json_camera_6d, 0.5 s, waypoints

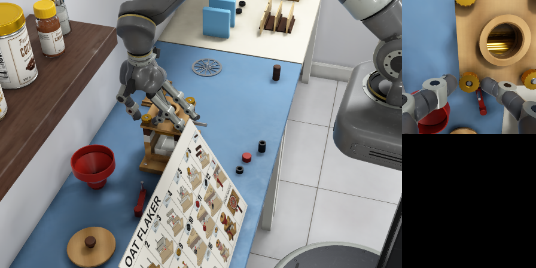R -143 -48 1433, 1 74 68, 93 24 -27, 30, tips 0 -28 176, 30 125 157, 0 26 178, -30 125 157. Base. Camera 1098, -1 -74 -67
{"arm": {"position": [-0.143, -0.048, 1.433], "rotation": [0.368, -0.630, 0.684, 0.930, 0.244, -0.275], "gripper": 0.030, "thumb": [0.000, -0.028, 0.176], "index": [0.030, 0.125, 0.157], "middle": [0.000, 0.026, 0.178], "ring": [-0.030, 0.125, 0.157]}, "base": [0.000, 0.000, 0.000]}

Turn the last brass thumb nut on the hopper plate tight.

{"arm": {"position": [-0.142, -0.048, 1.433], "rotation": [0.376, -0.627, 0.682, 0.927, 0.250, -0.281], "gripper": 0.008, "thumb": [0.000, -0.022, 0.175], "index": [0.030, 0.125, 0.157], "middle": [0.000, 0.018, 0.177], "ring": [-0.030, 0.125, 0.157]}, "base": [0.000, 0.000, 0.001]}
